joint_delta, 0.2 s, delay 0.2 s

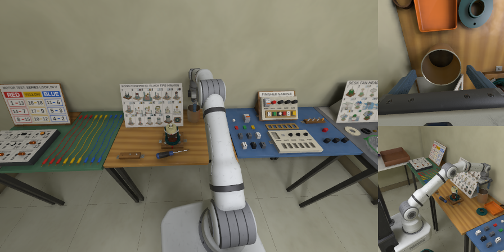R joints 6 55 55 0 70 94, 768 -68 129, 0 0 -100, -98 17 0, 110. Torso joints 477. Base. Camera 3 133 710, 69 -15 -71, -21 -98 0

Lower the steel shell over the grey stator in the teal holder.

R499519506495480508500 B500500500
